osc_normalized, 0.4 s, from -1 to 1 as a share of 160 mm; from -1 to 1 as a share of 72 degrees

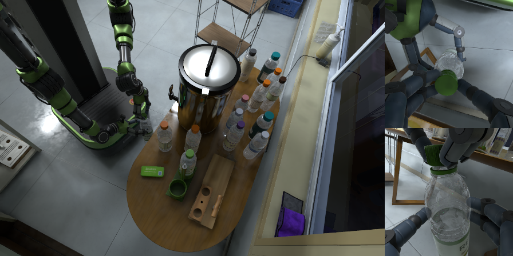R 374 26 351, 68 72 -15, 71 -60 36, 50, tips 0 -34 145, 12 33 146, -12 33 146. L 354 50 425, 30 -24 -92, -13 95 -29, 21, tips 0 18 144, 12 -20 146, -12 -19 145. Base. Camera 867 -315 1435, -24 41 -88, 77 63 9

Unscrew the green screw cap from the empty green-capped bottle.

[0.000, 0.000, 0.000, 0.000, 0.000, 0.000, 0.44, 0.000, 0.000, 0.000, 0.000, 0.000, 0.000, 0.000, 0.000, 0.000, -0.006, -0.009, 0.004, -0.188, 0.147, 0.590, 0.90, 0.000, 0.000, 0.000, 0.000, 0.000, 0.000, 0.000, 0.000, 0.000, 0.000, 0.000, 0.000]
